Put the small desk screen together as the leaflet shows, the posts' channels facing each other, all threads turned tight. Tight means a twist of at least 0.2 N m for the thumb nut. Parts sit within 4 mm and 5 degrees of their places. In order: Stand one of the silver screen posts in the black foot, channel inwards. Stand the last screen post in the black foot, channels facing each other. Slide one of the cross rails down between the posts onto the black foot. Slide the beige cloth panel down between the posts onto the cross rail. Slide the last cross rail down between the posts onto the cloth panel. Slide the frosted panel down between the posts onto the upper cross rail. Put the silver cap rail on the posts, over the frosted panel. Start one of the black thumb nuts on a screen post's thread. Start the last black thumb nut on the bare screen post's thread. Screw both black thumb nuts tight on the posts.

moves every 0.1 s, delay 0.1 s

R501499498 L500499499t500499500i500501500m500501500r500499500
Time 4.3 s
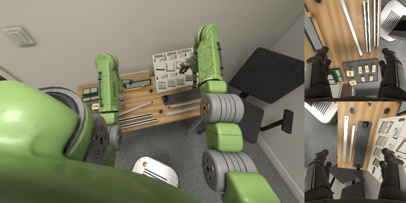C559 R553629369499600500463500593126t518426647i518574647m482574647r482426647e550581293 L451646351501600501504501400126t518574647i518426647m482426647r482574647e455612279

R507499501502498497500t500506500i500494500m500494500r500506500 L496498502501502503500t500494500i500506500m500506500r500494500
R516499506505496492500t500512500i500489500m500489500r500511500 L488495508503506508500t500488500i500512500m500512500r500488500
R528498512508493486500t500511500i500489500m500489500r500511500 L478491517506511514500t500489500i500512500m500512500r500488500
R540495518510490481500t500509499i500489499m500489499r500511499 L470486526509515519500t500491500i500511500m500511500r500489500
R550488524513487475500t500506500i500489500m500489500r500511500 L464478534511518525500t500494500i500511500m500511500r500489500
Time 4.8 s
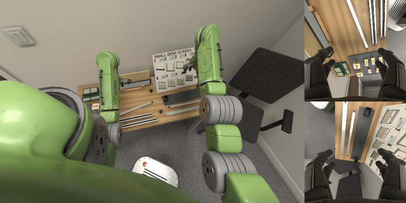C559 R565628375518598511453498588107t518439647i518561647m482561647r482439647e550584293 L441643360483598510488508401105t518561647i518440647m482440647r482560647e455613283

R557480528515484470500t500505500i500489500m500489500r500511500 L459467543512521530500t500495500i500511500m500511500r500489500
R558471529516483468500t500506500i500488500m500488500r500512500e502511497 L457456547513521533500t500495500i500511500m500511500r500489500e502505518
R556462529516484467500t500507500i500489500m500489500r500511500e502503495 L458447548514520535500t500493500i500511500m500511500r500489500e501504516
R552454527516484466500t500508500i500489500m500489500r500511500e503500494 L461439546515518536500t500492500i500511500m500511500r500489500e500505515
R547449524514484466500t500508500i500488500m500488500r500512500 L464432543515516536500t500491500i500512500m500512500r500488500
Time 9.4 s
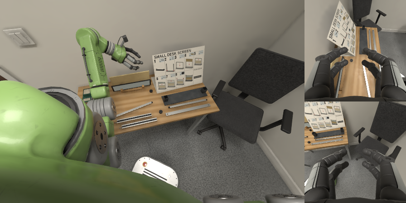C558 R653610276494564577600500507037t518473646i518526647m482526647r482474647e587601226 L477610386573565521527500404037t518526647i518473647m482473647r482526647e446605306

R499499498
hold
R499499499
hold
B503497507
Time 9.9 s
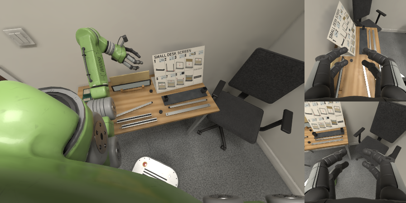C558 R653610276495564577600500507037t518473646i518526647m482526647r482474647e587601225 L477610386573565521527500404037t518526647i518473647m482473647r482526647e446605306

B507491518
L500500500 B513485532
B518479543
B523475554
B526471562
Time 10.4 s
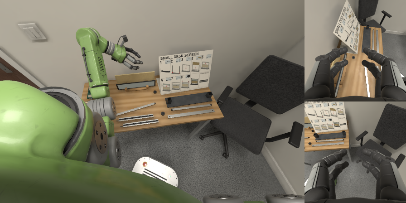C558 R654609276495564577600500507037t518473646i518526647m482526647r482474647e585601223 L477610386573565521527500404037t518526647i518473647m482473647r482526647e446606308

B529468568
B530467572
B532466575
B531467575
B530468572
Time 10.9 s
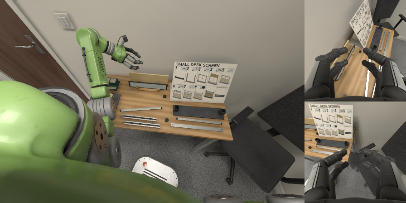C558 R653610276494564577600500507037t518473646i518526647m482526647r482474647e587601226 L477610386573565521527500404037t518526647i518473647m482473647r482526647e446606307

B528470566
B525472559
B520477550
B516482539
B511488526
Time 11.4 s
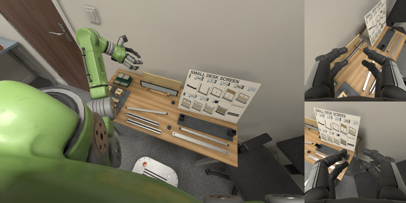C559 R653610276494564577600501507037t518473646i518526647m482526646r482474647e585601224 L477610386573565521527500404037t518526647i518473647m482473647r482526647e445605306

B505494513
hold
hold
hold
hold
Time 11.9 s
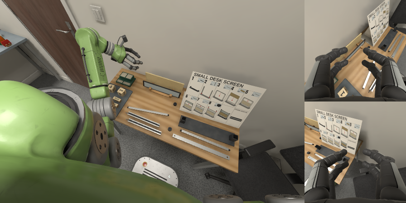C558 R653609276495564577600500507037t518473646i518526647m482526647r482474647e587601226 L477610386574564521527500404037t518526647i518473647m482473647r482526647e447606306

hold
L501507496504505503500t500498500i500503500m500503500r500498500
L500513490509511507500t500496499i500506499m500506499r500494499
L499518486513517510500t500498500i500502500m500502500r500498500
L499520484515521512500t500496499i500505499m500505499r500495499
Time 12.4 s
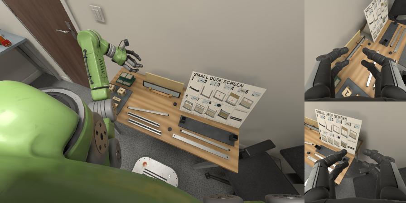C559 R653610276494564577600500507037t518473646i518526647m482526646r482474647e587601225 L477615382570569518512514402030t518524646i518477646m482477646r482522646e447608304

L500521485516523513500t500500501i500499500m500499500r500502500
L501521486516524513500t500501500
Re500501500 L501520487516526512500e506502493
L501519487515527512500t500501500
L500518487514527512500
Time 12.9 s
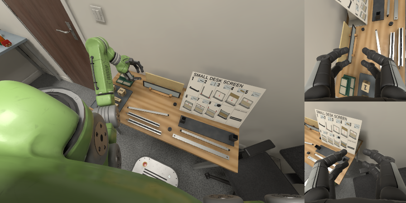C558 R653610276495564577600500507037t518473646i518526647m482526647r482474647e587602225 L477628375560580511462540417031t518524646i518477646m482477646r482524646e450612300

L500517487513527511500
L500517488512528510500
R499499499 L500517489511529510500
L500516489511529509500
L500516489510530509500
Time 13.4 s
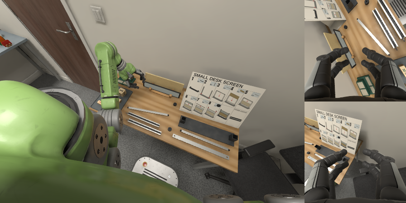C558 R653610276495564577600500507037t518473646i518526647m482526647r482474647e587602225 L477637368547588502419543460032t518524647i518476646m482476646r482524646e453614297

L500516489509530508500
L500515489509530507500
L500516489508531507500
L500516489507531507500
L500516489506531506500
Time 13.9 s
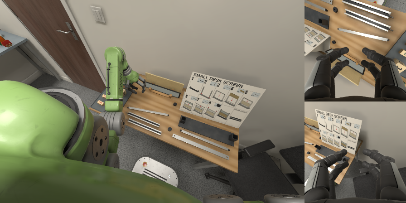C558 R653610276494564577600500507037t518473646i518526647m482526647r482474647e587602226 L477647362532594493407533518032t518524647i518476646m482476646r482524646e456613294

L501516489505532505500
L501516489504532505500
L500516489503532504500
L500517488502533504500
L500517488501532503500
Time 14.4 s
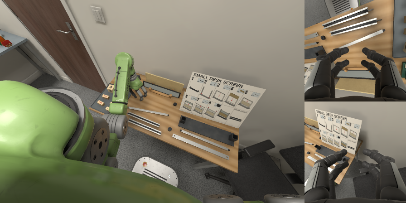C558 R653610276494564577600500507037t518473646i518526646m482526646r482474647e587602226 L478656356517597485433523571032t518524647i518476646m482476646r482524646e459614292

L500517488500532502500
L500518488499533502500
L500519488499532502500
L500520488498532501500
L500521487496532500500
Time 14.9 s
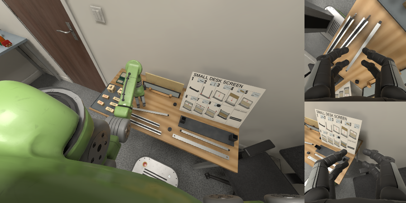C558 R653610276494564577600500507037t518473646i518526647m482526647r482474647e587602226 L477667350501597477485523596032t518524647i518476646m482476646r482524646e461617290

L501522486495532500500
L500524485495531500500
L499525485495529499500
L498525487496520499500
L498522490497511500500
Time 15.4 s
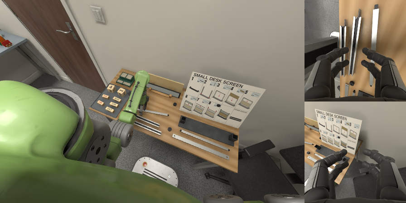C558 R653611276494564577600500507037t518473646i518526647m482526647r482474647e587602226 L477681342487595470537532587032t518524647i518476646m482476646r482524646e462624287

L498513495
hold
hold
hold
L498504498
L497509496501500499500
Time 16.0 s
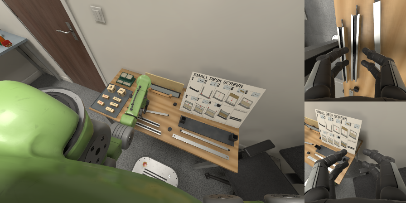C558 R653611276494564577600500507037t518473646i518526647m482526647r482474647e587602226 L477684341486594470539533586032t518524647i518476646m482476646r482524646e462627286

L496513495e498507494
L496515495e498505495
L496516495e498504496
L497515495e499503496
L498511497e499502497
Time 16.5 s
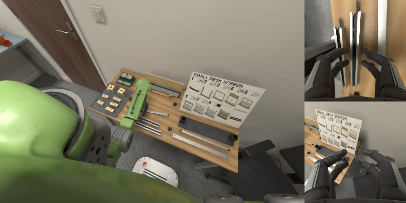C558 R653610276494564577600500507037t518473646i518526646m482526647r482474647e587602226 L475691339487595470539532586032t518524647i518476646m482476646r482524646e461630283

L498508497e499501498
L499504498
hold
hold
Lt500499501i500502501m500502501r500498501
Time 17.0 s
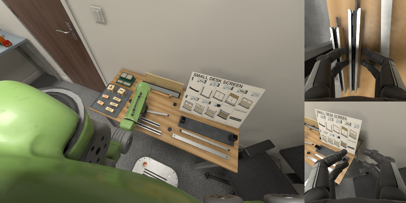C558 R653611276494564577600500507037t518473646i518526647m482526647r482474647e587602226 L475694338487595471539531587030t519523646i518476646m482476646r482524646e461630283

Lt500496501i500504501m500504501r500496501
hold
Lt500495500i500506500m500506500r500495500
Lt500498500i500506500m500503500r500494500
Lt500495498i500509497m500509497r500492497
Lt500486494i500522490m500522490r500480491
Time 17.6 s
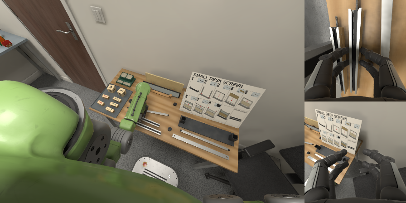C558 R653611276494564577600500507037t518473646i518526647m482526647r482474647e587602226 L475694338487595471539532586022t519518647i518480648m482480647r482518647e461631283

L498501499t500478490i500532483m500532483r500471485
Lt500480491i500529486m500529486r500474487
Lr500473487
Lt500479490r500472486
Lm500528487
hold
L500499499i500529486m500529487
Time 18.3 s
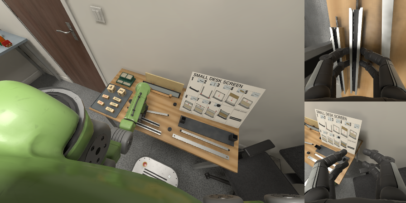C558 R653611276494564577600500507037t518473646i518526647m482526646r482474647e587602226 L475694338487595471539532586018t519517646i518483646m482482645r482517646e461631283

L504490498500498499500
L511481497500495499500
L524477494500488498500
L537477490499481496500
L543478489498477495500
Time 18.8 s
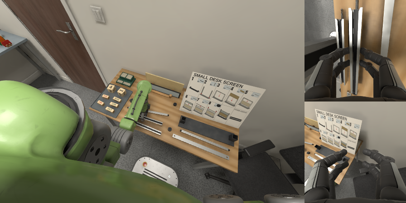C558 R653611276494564577600500507037t518473646i518526647m482526647r482474647e587602225 L483687336493595470528531591018t519517646i518483646m482483646r482517646e462624282

L545481489497474495500
L545483489495472495500
L543484489494472495500
L542485489493472495500i500528487m500527487
L540486490492472495500
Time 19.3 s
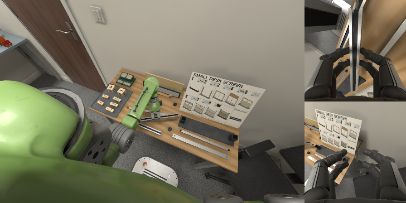C558 R653611276494564577600500507037t518473646i518526647m482526647r482474647e587602226 L511677329519592465480539590018t519517646i518483646m482483646r482517646e464617282

L538487490491472495500
L537487490490473495500
L536487491488473496500
L536487491487474496500
L535487492486475495500e501502498
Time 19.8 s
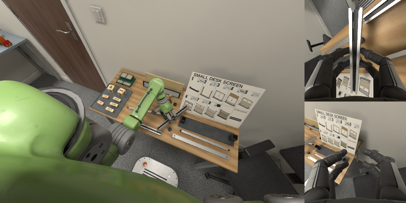C558 R653611276494564577600500507037t518473646i518526646m482526647r482474647e587602226 L530670324540584462446555564018t519517646i518483646m482483646r482517646e465615281

L535488491485475495500e501503497
L534488491484475496500e501502497
L534487491483476496500
L534488491482477495500
L534488491481479495500
